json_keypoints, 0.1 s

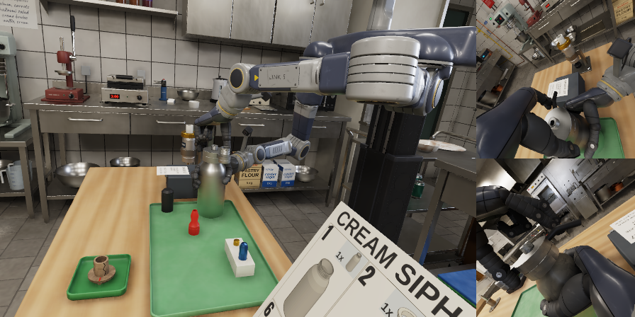R 483 16 957, 31 93 -17, 95 -31 2, 61, tips 16 12 124, 21 92 126, 4 84 125, -12 89 121, -27 95 107. L 479 -8 1030, 1 -1 -100, -45 89 -2, 82, tips 26 -2 126, 16 -102 125, 5 -97 126, -10 -41 60, -21 -40 54. Base. Camera 664 758 1266, -30 -90 -30, -95 29 9
{"right": {"points": [445.7, -95.8, 978.0, 444.9, 28.9, 956.4, 521.6, 3.5, 957.7], "thumb": [15.8, 11.9, 124.4], "index": [20.9, 91.9, 125.6], "middle": [4.5, 83.6, 125.3], "ring": [-12.2, 88.6, 121.3], "little": [-27.2, 94.8, 106.7]}, "left": {"points": [478.0, -6.3, 1149.5, 455.9, 37.6, 1028.7, 502.4, -53.7, 1030.4], "thumb": [26.4, -1.8, 126.2], "index": [16.1, -101.7, 125.0], "middle": [5.1, -96.8, 125.9], "ring": [-9.7, -41.1, 59.9], "little": [-21.3, -40.3, 54.3]}, "base": [0.0, 0.0, 0.000]}

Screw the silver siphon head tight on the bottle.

{"right": {"points": [447.9, -94.8, 974.3, 449.2, 27.8, 953.5, 512.1, 9.7, 953.5], "thumb": [14.8, 35.9, 121.4], "index": [21.5, 82.2, 127.0], "middle": [4.7, 82.9, 125.2], "ring": [-12.2, 87.9, 121.3], "little": [-26.2, 88.8, 108.7]}, "left": {"points": [474.3, -7.5, 1143.0, 453.5, 43.1, 1023.2, 495.0, -57.4, 1022.8], "thumb": [15.4, 4.1, 124.9], "index": [24.0, -100.7, 126.0], "middle": [5.8, -98.1, 125.8], "ring": [-10.4, -41.2, 61.7], "little": [-21.3, -39.3, 56.3]}, "base": [0.0, 0.1, 0.000]}
